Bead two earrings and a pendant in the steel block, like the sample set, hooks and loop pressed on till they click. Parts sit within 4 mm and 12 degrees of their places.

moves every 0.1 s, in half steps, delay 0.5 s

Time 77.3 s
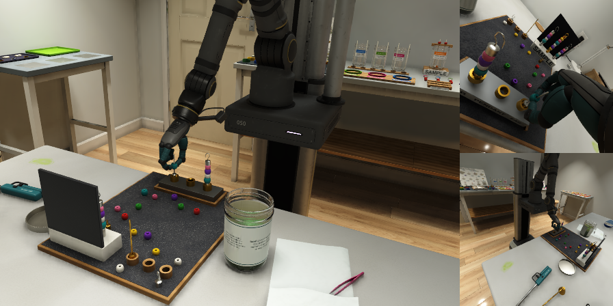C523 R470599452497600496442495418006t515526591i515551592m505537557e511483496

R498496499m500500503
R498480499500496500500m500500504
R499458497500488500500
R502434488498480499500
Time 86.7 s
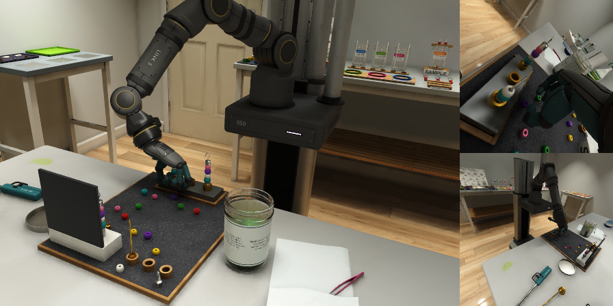C523 R472604438505600497586494450013t515522590i514558592m505536562e486509492

Rt500501500
Rt500499500i500498499
Rm500500498
R500498500500502500500t500501500i500497499
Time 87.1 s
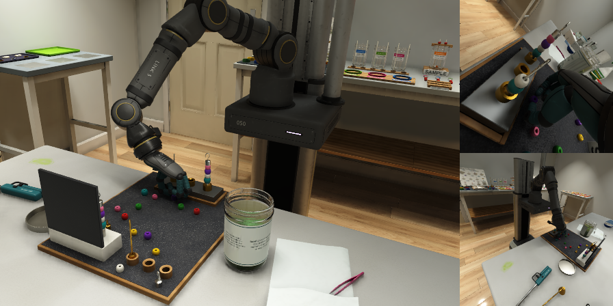C523 R472610438505600497586494450006t515526590i515553592m505536562e485512491

R500484500500512500500t500501500m500500497
R500464500500526500500
R500438500500544500500t500502499m500500498
R499418502500560500500
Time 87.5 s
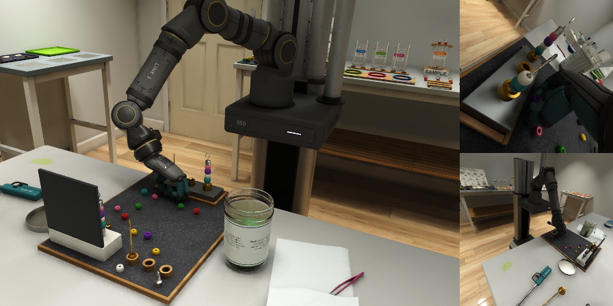C523 R472611438505600497586494450005t514526590i515551592m505536562e485512491

R498408506500570500500e539402554
R498410512500572500500
R496422526500574500500
R493436540501574498500
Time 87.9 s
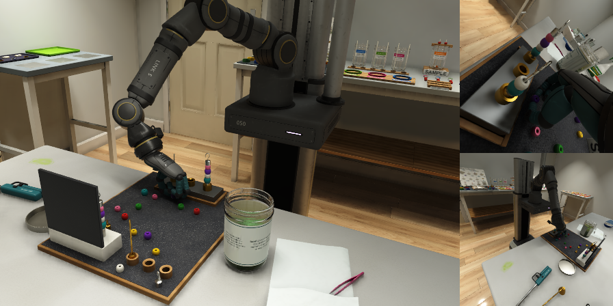C523 R472607437504600497581495441005t514525590i515550592m505536559e487506493

R489454556501572498500
R488472564500566500500
R489496556500550500500
R494514538502532501500
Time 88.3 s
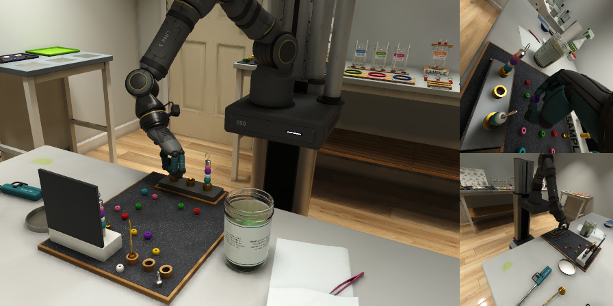C523 R472592439502600495550495414005t514526590i515550592m505536558e495489503

R497518518
hold
hold
hold
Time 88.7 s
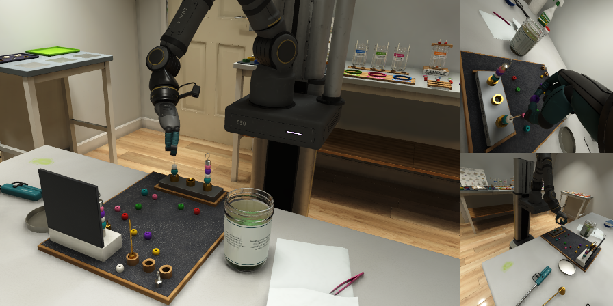C523 R470584448501600494509494401005t514526590i515550592m505536558e504480512

hold
hold
R498506499
R500516500
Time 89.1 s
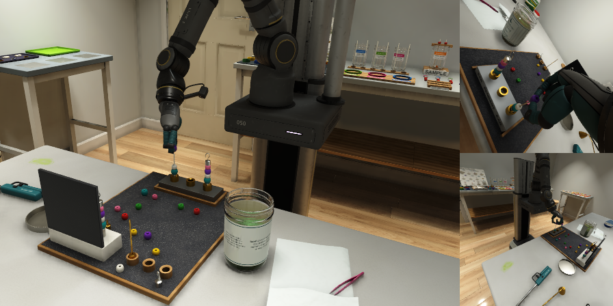C523 R470586452500600495500495400005t514526590i515550592m505536558e503480512

R500526500
R500532500
R498534499t500501500i500499500
R498534499t500499500i500501500
R498524499t500498500
Rt500498500i500502500
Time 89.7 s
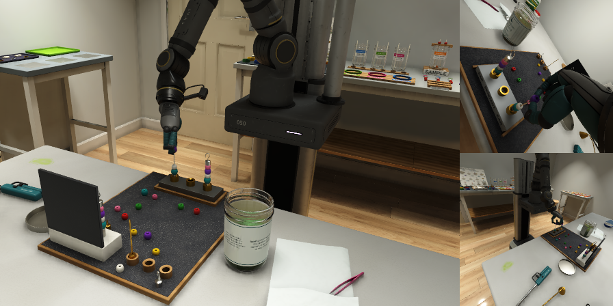C523 R470588452500600495500495400005t514526590i515550592m505536558e502481512

R500502500t500497500i500503499
Ri500503500
Rt500499500i499503500m500500502
R500496500t500501500m500500503
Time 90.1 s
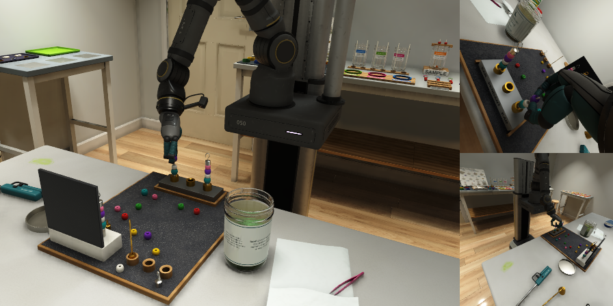C523 R470594452500600495500495400006t514525590i515551592m505536558e498484510

R498484499498494499500m500500504
R499472497498486499500t500501500i500501500
R494468489500476500500t500499500
R487474478500468500500t500499500
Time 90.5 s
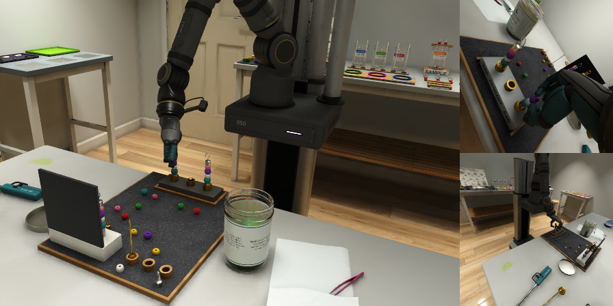C523 R470595452500600495500495400011t514522590i515554592m505536558e497484510

R475500460500462500500
R465528448500460500500e449556461
R461548440500460500500e442574452
R462550442500464500500e448578452
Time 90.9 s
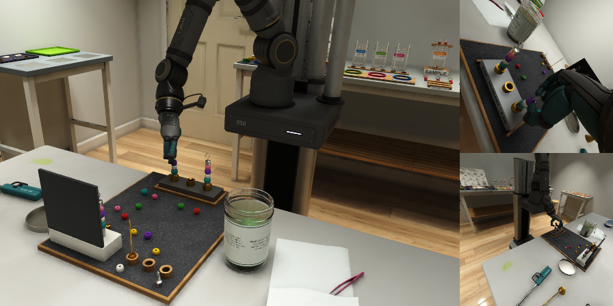C523 R470591451500600494507494400010t514523590i514556592m505536562e499483510

R474546458500474500500
R484538475500486500500
R494524489
hold
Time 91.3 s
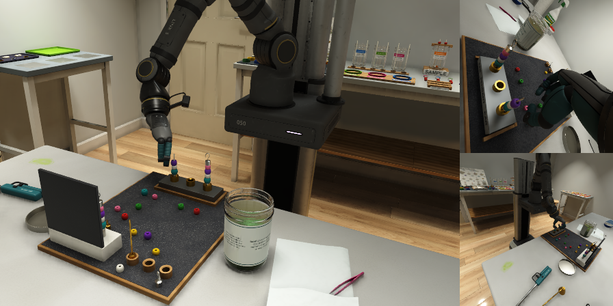C523 R464594443502600495530495405011t514522590i514556592m505536562e492491504

R500502500
hold
hold
R500514500
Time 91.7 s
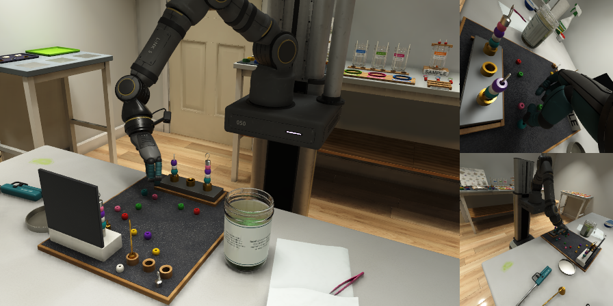C523 R461601437503600495542495409011t514522590i514556592m505536562e487500499

R500528500
R500538500
R500538500t500503500i500497500
R500534500t501505500i501495500
R499528502i501495500
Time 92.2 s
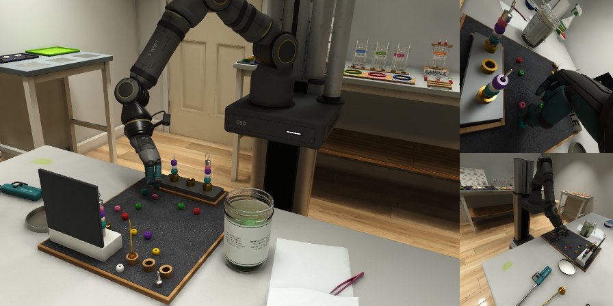C523 R461601437502600495542495409011t514522590i514556592m505536562e487501498

R499518502i500495500
Rt500502500i500497500
hold
Rt500499500i501498499
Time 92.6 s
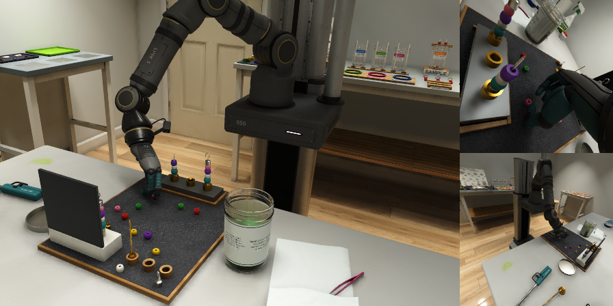C523 R461608437503600495542495409009t514523590i514555592m505536562e485505497

Rt500499499m500500498
R500498500t500501499i500496498
R500486500500512500500i500497499m500500497
R500468500500526500500
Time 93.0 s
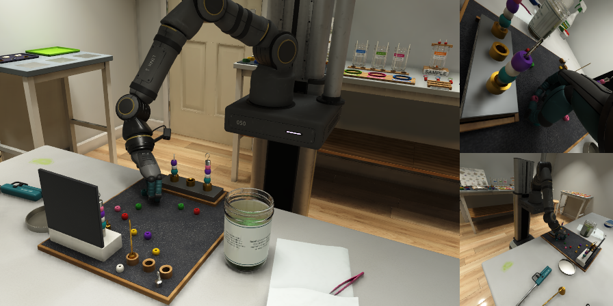C523 R461611438503600495542495409003t515527590i515550592m505536562e484506497

R500444500500544500500m500500498
R503426503500558500500e537424538
R507418509500568500500t500502499
R514422520500572500500
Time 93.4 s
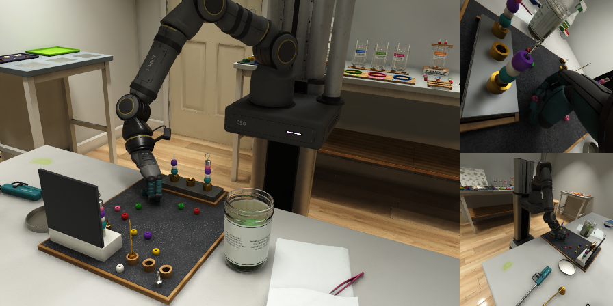C523 R461611438502600495541495409003t515526590i515549591m505536560e484506497

R519430533500572500500
R528442545500572500500
R534452556503570499500
R538462562503568499500
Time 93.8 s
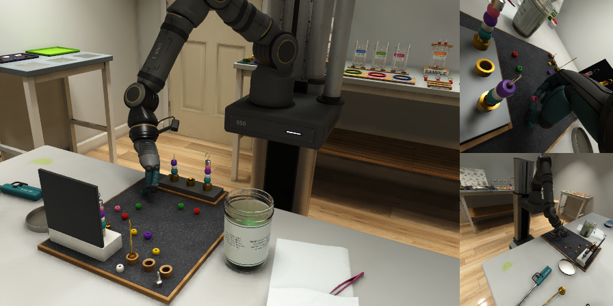C523 R461601438501600495515495401003t515526590i515549591m505536558e490494503

R531482548501554498500
R520500531498536499500
R507508516500518500500
R500506506
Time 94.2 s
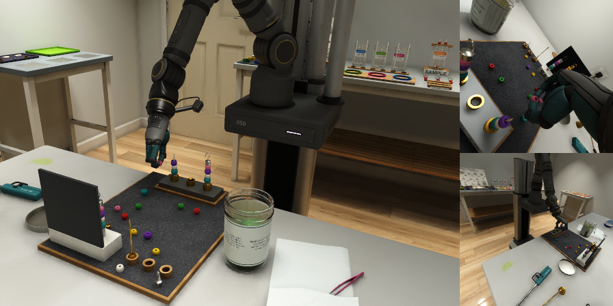C523 R464588444498600494471494405003t515527590i515549591m505536558e502481511

hold
hold
hold
R499508497
